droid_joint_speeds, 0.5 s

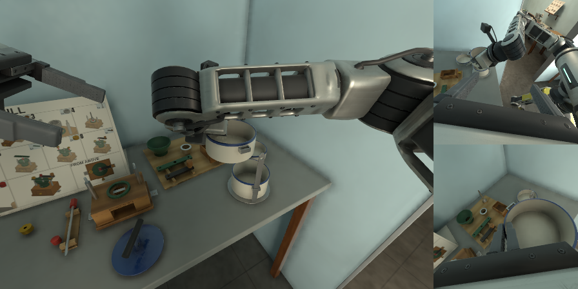R joints 103 11 -91 103 -126 101 101, 504 -10 250, 74 -18 -65, -24 -97 0, 6. L joints 55 41 -1 118 -64 98 -12, 346 154 374, 8 -88 -47, -100 -9 0, 110. Torso joints 389. Base. Head -4 34. Camera 128 -6 461, 83 -6 -56, -7 -100 0

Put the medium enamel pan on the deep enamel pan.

[0.03, 0.17, -0.12, -0.36, -0.01, -0.06, -0.07, 1.00, 0.00, 0.00, 0.01, 0.00, 0.00, 0.00, 0.00, 0.00, 0.000, 0.000, 0.000, 0.000, 0.00, 0.00]
